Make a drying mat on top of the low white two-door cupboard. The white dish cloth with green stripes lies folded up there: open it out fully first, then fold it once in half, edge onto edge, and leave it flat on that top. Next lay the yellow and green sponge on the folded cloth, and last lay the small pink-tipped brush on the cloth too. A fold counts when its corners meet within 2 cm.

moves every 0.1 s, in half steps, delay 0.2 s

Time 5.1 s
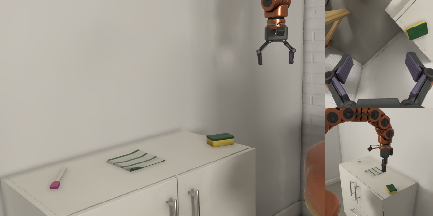C511 R602534595500600500400500509096e629448547

hold
R488504496500498500500
R467512490502494501500
R438522481502488501500
R415530474502484501496
R398536470502482501500
R389540467504480502500
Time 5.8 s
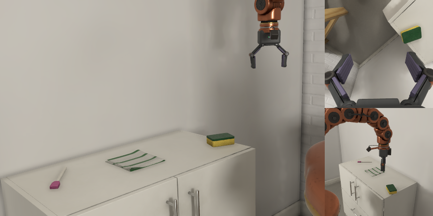C511 R590538591500600501400500501093e621450546

R385540465504480502500
R385540465504480502497
R387540466504480505500
R387542466503478504500
R386540463503478504500
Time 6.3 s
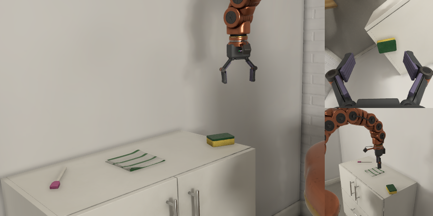C511 R561549583499600504401500483089e598457543

R385540465504480505497
R384540467504480505500
R384540467503480504500
R385542465503480504500
R385540465504478505497
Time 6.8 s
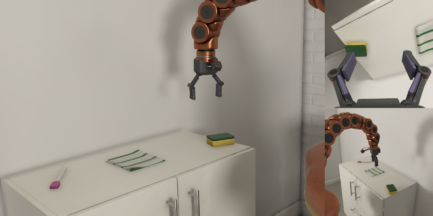C511 R530560574498600506406500465086e574469539

R385542465504478505500
R386540468504480505500
R389540467503480504500
R393538467503480504500
R400536471503482504497
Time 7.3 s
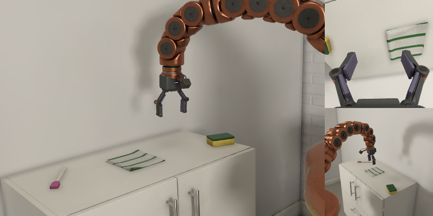C511 R497571564495600508416500446083e553486535

R413534473503484504500e438574486
R431526482503488504500
R457516487504492502500
R479508498501496503500
hold
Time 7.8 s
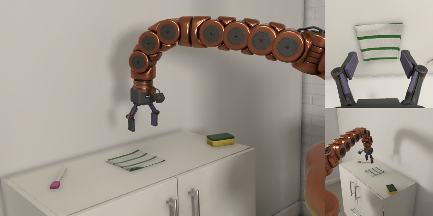C511 R480578559493599509422500437080e539504533

hold
R502500501
hold
R498512504502500501495
R496534512505498503500
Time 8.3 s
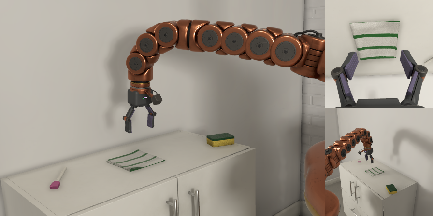C511 R478578559492599509423500437080e538506533

R492560520506498505487
R487578529507498508500
R489584530509500509491
R488578528509500509500
R492564520508498506500
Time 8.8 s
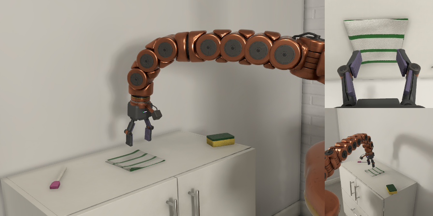C511 R476594564488598514423500436064e537515535

R495546513504498505500
R497532505
R499528502
R500524500
hold
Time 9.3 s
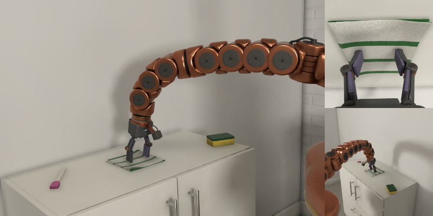C511 R475607567485597517424500435061e536523537

R500508500500500500497
R501508498500500500508
R501508498500500500490
R500508500500500500490
hold
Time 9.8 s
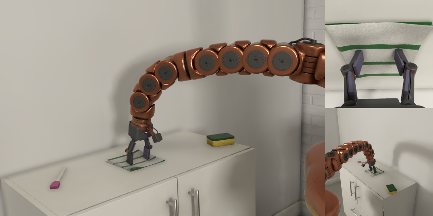C511 R475607567485597518424500435060e536523536

R501510498500500500504
hold
hold
hold
hold
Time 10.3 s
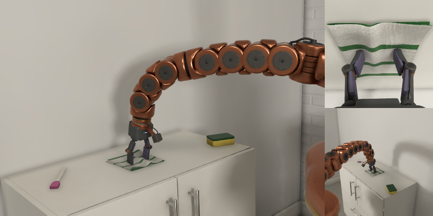C511 R475607567485597518424500435060e536523536

R502506522
R506504541
R509504556
R508500554
R506486537500502500497
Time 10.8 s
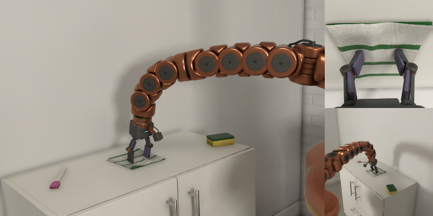C511 R476607575485597518424500435061e537525541

R502472513499504502500
R500472496492520503500
R500482491486538502500
R500490487481548501500
R500494482481552501496
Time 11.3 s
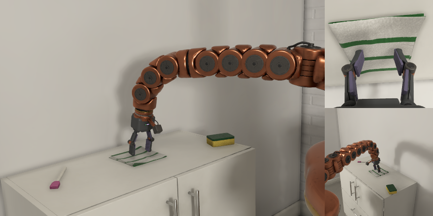C511 R476602577487598513413495451058e537525544

R500494482478552502500
R499494477478552502500
R499492479480552503500e493518496
R499494477480552503496e494516495
R500498478479552501500e501508503
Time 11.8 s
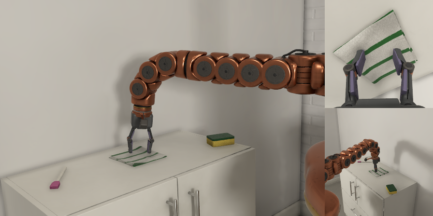C511 R476600572487599502401487494054e536529544

R499494481478552502500e502500505
R497494480478552502500e507492504
R499496479478552502496e510482503
R499492481480552503500
R500494478478552502500
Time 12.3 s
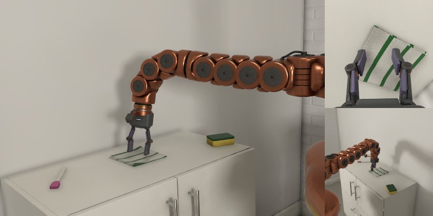C511 R475599567483598490411489543047e537528545

R498488478480552503500
R500494482480554503496
R499494477478552502500
R499492481478552502500
R499492481481548501500
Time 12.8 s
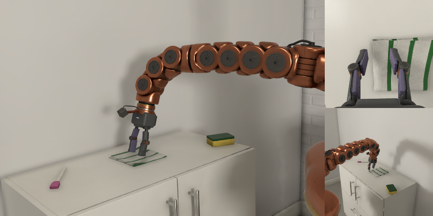C511 R475598561473595482442499581042e541520544

R499496484483542502500
R499494488487530502500
R497496492495520502500
R500498496
R503500499500502500500
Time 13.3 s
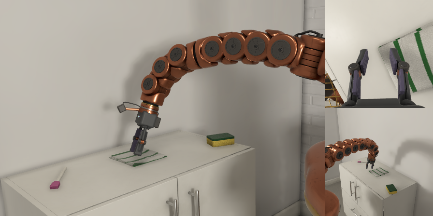C511 R474596558465592480472510595042e544515543

hold
hold
R494518503
R490534506
R491538504
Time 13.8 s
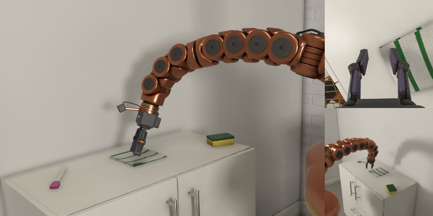C511 R474598558465591480473510596042e544516543

R492526503
R495524502e496526495
R499522502500500500491
R501514503
R502506505498500499486
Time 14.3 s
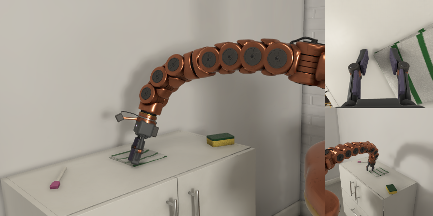C511 R472606559465592481473510596040e541524543

R500508504498500499500
R500508504498500499490
R499508506
R499506506498500499490
R500506504500500500494
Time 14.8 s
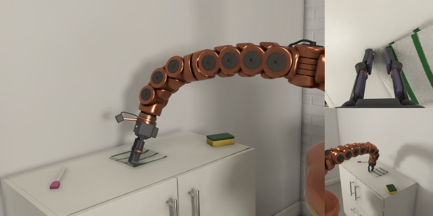C511 R472606561465591480473510596016e541526544

R499504506500500500493
R499504506
R498502508
R498502508
R498498508
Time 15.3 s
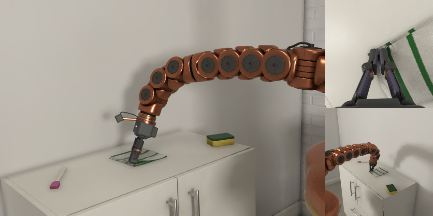C511 R471606562465591480473510596005e541527545

R502482505
R504468505500500500495
R505472503
hold
hold
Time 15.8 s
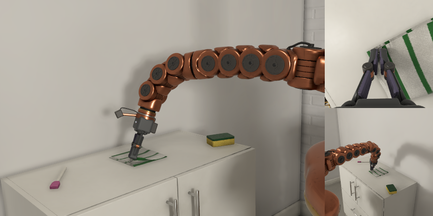C511 R471601564465591480473510596003e542525546

hold
R500498500
hold
hold
R515474506504486502500
R532446512509470505500
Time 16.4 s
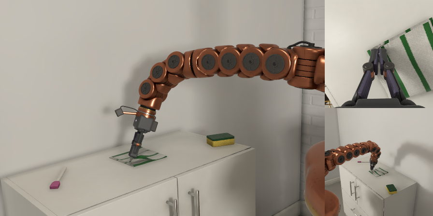C511 R472601564465591480473510596002e542525546

R545428521511462506500
R551432529513458505500
R558436539513454505500e538450527
R565448545513454505500
R565460552513456505500
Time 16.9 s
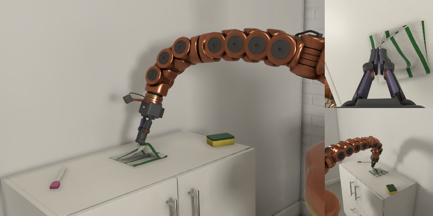C511 R481586569466592479446499584002e551508551

R570470557513454505500
R571488559513452505500
R571502562515454506500
R568520560515454506500
R566534555515454506500
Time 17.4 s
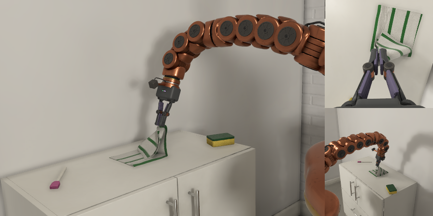C511 R500579582470593478417487555002e562501561

R563550548515452506500
R557560538514452507500
R547574527514452507500
R540578519515454506500
R527572509515460506500
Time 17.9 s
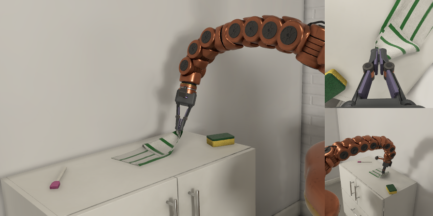C511 R517593595474594478403476508002e570507571

R517560502512468504500
R507534499507482504500
hold
hold
hold
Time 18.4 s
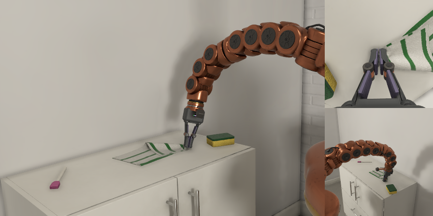C511 R521606597476595480405473484002e570513573

hold
R500500500500500500510
R500498500500498500518
hold
R502496501500500500524
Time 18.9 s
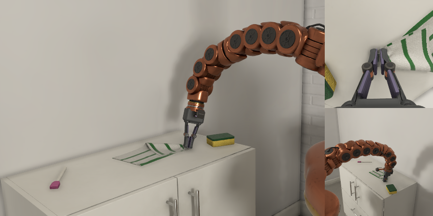C511 R521605597476595480405473483015e570513573

R502496501
R500492500500500500510
R499474497
R496454495501498498500
R484452487504488493500
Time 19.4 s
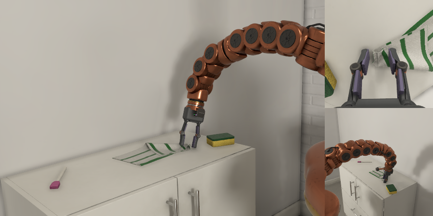C511 R521603597476595480405473483037e571511573

R470464475508474488496
R456478464512462486500
R452488457515456483494
R450492458515456483500e424524442
R453492460515458485500e430528443
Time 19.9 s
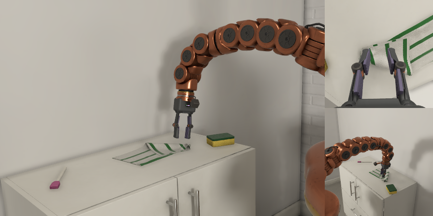C511 R512594590491598484411485458031e559508564

R462494469511468488500e451524459
R475498478507478490500
R488496489
R496498495
R502500501500500500500
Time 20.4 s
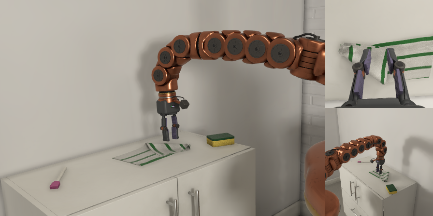C511 R504593582504600492424498435031e547513555

hold
R499502502500502500497
R496516507500512500500
R492534512499522497500
R489542512500524496500
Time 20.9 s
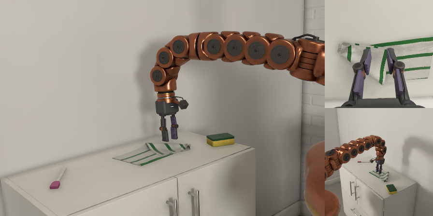C511 R503595583504600492420498440028e547515555

R493542510500522496500
R495532506
R498530504500504500500
R499522502
R499522502
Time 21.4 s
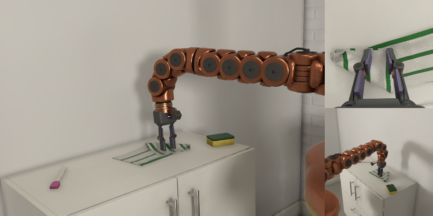C511 R501604585506599491413500450028e544528557

R500514500
hold
hold
hold
R500502500
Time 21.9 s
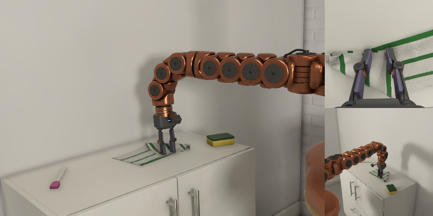C511 R501606586505599491413500450028e544530557

R500500500498500499490
R500498500498500499490
R501500498500500500490
R501502498500500500490
R501500498500500500492
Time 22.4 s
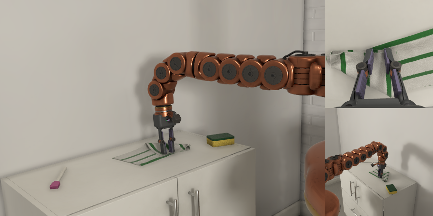C511 R501606586505599491413500450017e544530557

R500500500500500500493
hold
R500500500500500500495
R502500501
hold
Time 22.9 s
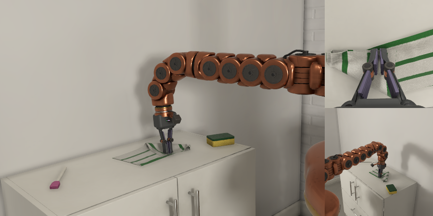C511 R501606585505599491413500450003e544530557

hold
hold
R500498500
R502488496
R503478495
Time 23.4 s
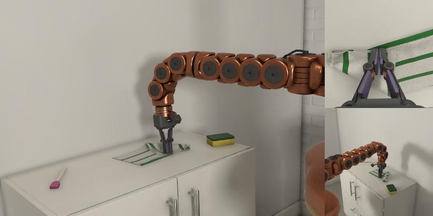C511 R501606586505599491413500450002e544530557

R503474495
R502478496
R502486496
hold
hold
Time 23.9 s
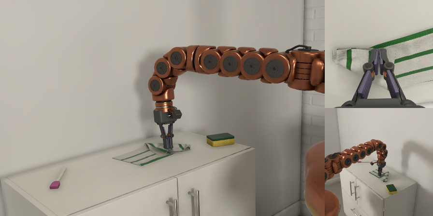C511 R502601584505599491413500450002e544524557

hold
R502476514500514504500
R503450529497528510500
R504438545497538514500
R504444556497544514500e534476538
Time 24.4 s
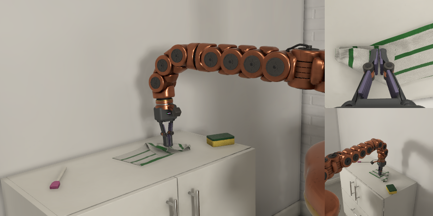C511 R502596587501599490409497459002e547521558

R504456570497546514500e537496551
R505474581496548516500e541510560
R505504581496550516500e538526556
R502526578498550517500e532532543
R502548571498548517500e529528531
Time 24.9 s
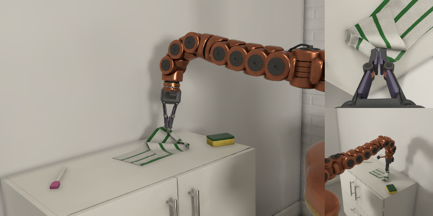C511 R503588605484598490401484501002e556522571

R502560557498544517500e524518519
R503562542500536513500e517512507
R502550526502528510500
R502530513502516505500
R499510502501506503500
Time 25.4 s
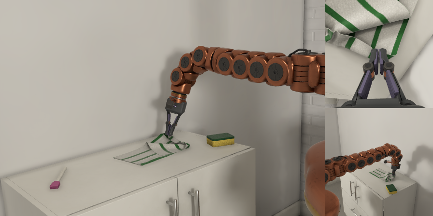C511 R504601619470595497411472535002e561530577

hold
hold
hold
hold
R500498500500500500510
R500496500500500500521
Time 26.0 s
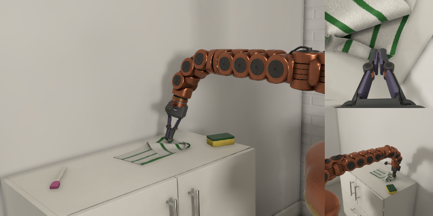C511 R504602619468595498412471537002e562529576

hold
R502496501500500500525
R501488503
R500476504502500501512
R498462504503494499500
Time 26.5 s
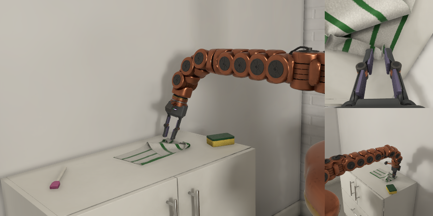C511 R504601620469595498412471537031e562529577

R496452500504486497500
R495462493509470496500
R496476487514456494500
R497490480516450490500e483496485
R495492475516448490500e480492478
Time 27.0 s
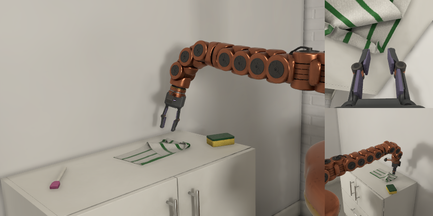C511 R503592619471596499405472517034e560525576

R493494469516446490500
R497492471516448490497
R495494470519448490500
R494494472519448490500
R493496469516446490500
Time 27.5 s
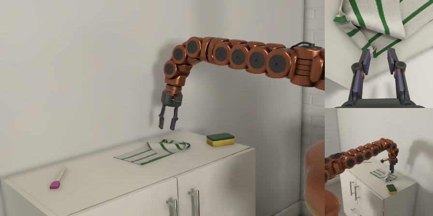C511 R501590611480598503407482467031e556518569

R495496470516448490500
R496502469516448490500
R493500469515448492500
R494500472511446497500
R493500474504444500500
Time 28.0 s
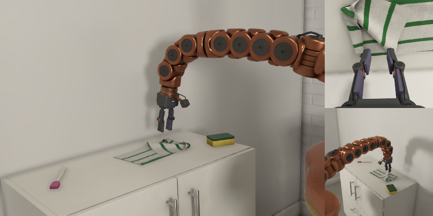C511 R500590603486599509434498425031e554511562

R497506471499444502500
R497506471499444502500
R494504472501444503500
R491504473501444503500
R493506474499444502500
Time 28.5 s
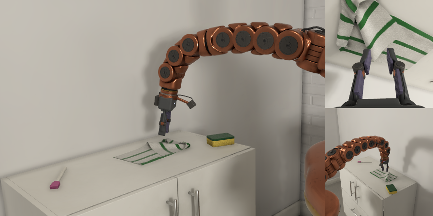C511 R498591596481598504480500402031e555508562

R496508473499444502500
R494508472499446502500
R497508476499452502500
R497508480499462502500e495506497
R500506487500476500500e495504497
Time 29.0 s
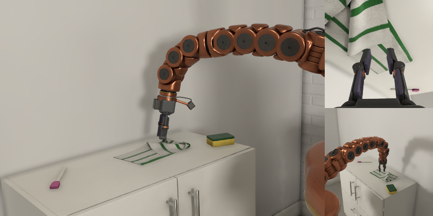C511 R496593589481598494528500404031e555510563

R500502491500488500500e498502499
hold
R500500500
hold
hold
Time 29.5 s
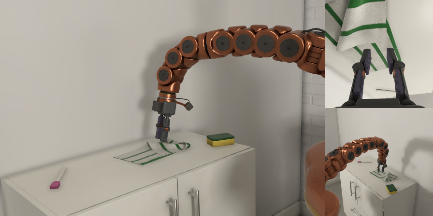C511 R496594587481598492540500408031e555511562

hold
R490524502503498495497
R480546503506494489500
R481554501505494491500
R489540499503496495500
R495532502
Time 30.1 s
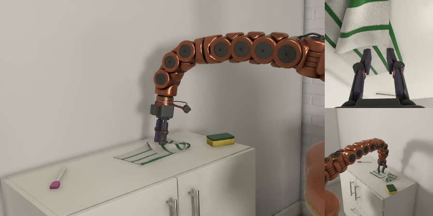C511 R493600588486599493542500409028e550521563

R497530501
R502520501
hold
hold
R502502501
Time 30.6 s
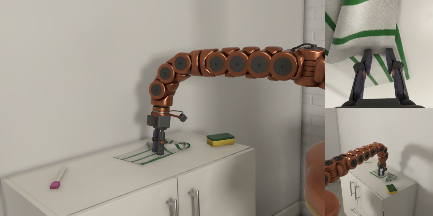C511 R492607588488599494543500410028e549527563

R502500501500500500490
R502500501500500500490
R501500498500500500490
R500500500500500500490
R500500500500500500491
R502500501500500500493
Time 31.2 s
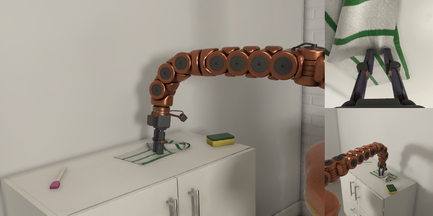C511 R492606588488599494543500410016e549527563

hold
R500500500500500500495
hold
hold
hold
